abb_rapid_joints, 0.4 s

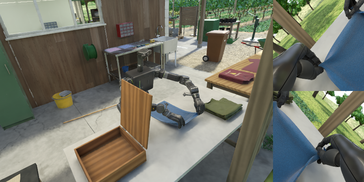R joints 95 35 -92 77 69 -31 23, 706 -116 67, 28 16 -95, 82 47 32, 0, tips 21 70 111, 21 76 126, 4 41 122, -13 47 122, -27 49 109. L joints 82 35 -70 76 67 -41 9, 705 129 66, 27 -17 -95, -81 49 -33, 0, tips 14 -39 124, 17 -54 126, 3 -50 126, -12 -47 121, -28 -49 109. Torso joints 192. Base. Camera 1382 -972 982, -73 49 -47, 59 80 -9
T_ROB_R: MoveAbsJ [94.7,35.2,-91.8,76.7,68.7,-31.4,23.1], vmax, fine, tool0;
T_ROB_R: g_MoveTo 0.0;
T_ROB_R: Set_thumb [20.9,70.0,111.2];
T_ROB_R: Set_index [21.3,76.0,125.8];
T_ROB_R: Set_middle [4.1,41.0,122.1];
T_ROB_R: Set_ring [-13.0,46.8,121.8];
T_ROB_R: Set_little [-27.3,48.7,108.8];
T_ROB_L: MoveAbsJ [81.7,35.0,-69.9,76.0,66.6,-40.6,9.3], vmax, fine, tool0;
T_ROB_L: g_MoveTo 0.0;
T_ROB_L: Set_thumb [14.0,-39.3,124.3];
T_ROB_L: Set_index [16.7,-54.2,125.6];
T_ROB_L: Set_middle [3.1,-49.7,125.7];
T_ROB_L: Set_ring [-12.5,-47.2,121.2];
T_ROB_L: Set_little [-27.9,-48.6,108.8];
Set_torso [192.3];
Set_base [0.0,0.0,0.0];

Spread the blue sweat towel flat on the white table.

T_ROB_R: MoveAbsJ [93.8,31.4,-91.8,70.5,68.0,-32.5,24.6], vmax, fine, tool0;
T_ROB_R: Set_thumb [18.8,72.3,109.6];
T_ROB_R: Set_index [21.2,74.3,125.7];
T_ROB_R: Set_middle [4.6,38.6,120.7];
T_ROB_R: Set_ring [-13.0,46.7,121.7];
T_ROB_R: Set_little [-27.2,48.6,108.7];
T_ROB_L: MoveAbsJ [82.3,31.2,-70.5,69.4,65.4,-41.2,9.4], vmax, fine, tool0;
T_ROB_L: Set_thumb [18.6,-69.9,109.4];
T_ROB_L: Set_index [19.2,-36.4,118.5];
T_ROB_L: Set_middle [5.0,-40.6,120.6];
T_ROB_L: Set_ring [-12.4,-47.0,121.1];
T_ROB_L: Set_little [-27.8,-48.4,108.7];
Set_base [-0.1,0.0,0.0];
